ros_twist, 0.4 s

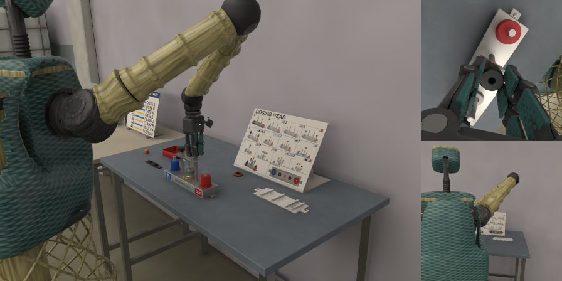R 554 -272 168, 0 0 -100, -98 17 0, 28. Base. Camera -678 -1042 668, 83 47 -30, 48 -88 -4

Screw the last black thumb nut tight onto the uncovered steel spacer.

twist: {linear: {x: 0.000, y: 0.000, z: 0.000}, angular: {x: 0.02, y: -0.01, z: -0.01}}
gripper: {position: 0.038}
cmd_vel: {linear: {x: 0.000, y: 0.000}, angular: {z: 0.000}}
